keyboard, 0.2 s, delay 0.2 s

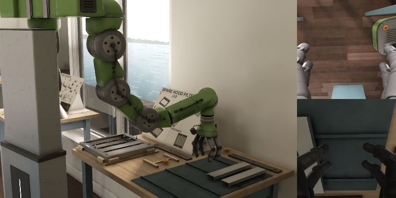R 246 565 1547, 0 100 -1, -60 1 80, 58, tips 18 -37 146, 18 37 147, -18 37 146, -18 -38 146. L -563 477 1988, 0 100 0, 55 0 -84, 126, tips 18 74 147, 18 -74 147, -18 -74 147, -18 74 147. Base. Camera 626, 0 20 98, 100 0 0

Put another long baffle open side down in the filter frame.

R> d33 f3 s19
